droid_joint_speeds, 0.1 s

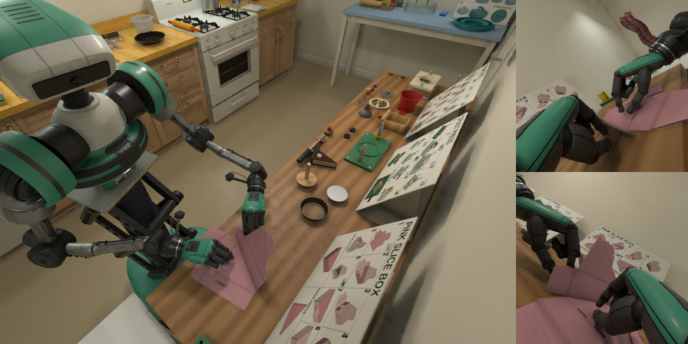R joints -13 14 -18 120 -24 -22 36, 480 -104 900, 67 17 -72, 72 9 69, 0, tips 14 38 124, 16 57 126, 6 43 75, -10 40 66, -21 39 60. L joints 26 19 -25 85 95 -57 -71, 504 -8 910, 15 -63 -76, -21 73 -65, 0, tips 15 -37 124, 16 -57 125, 6 -44 74, -10 -40 66, -22 -39 59. Torso joints 303. Base. Camera 712 -393 1658, -27 64 -72, 93 36 -2

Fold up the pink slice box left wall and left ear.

[0.01, 0.01, 0.00, -0.01, 0.01, 0.00, 0.00, 0.80, 0.000, 0.000, 0.000, 0.000, 0.000, 0.000, 0.000, 0.000, 0.000, 0.000, 0.000, 0.000, 0.000, 0.000, 0.000, -0.52, 0.18, 0.23, 0.43, 0.06, 0.27, 0.36, 1.00, 0.000, 0.000, 0.000, 0.000, 0.000, 0.000, 0.000, 0.000, 0.000, 0.000, 0.000, 0.000, 0.000, 0.000, 0.000, 0.000, 0.000, 0.000, 0.00]
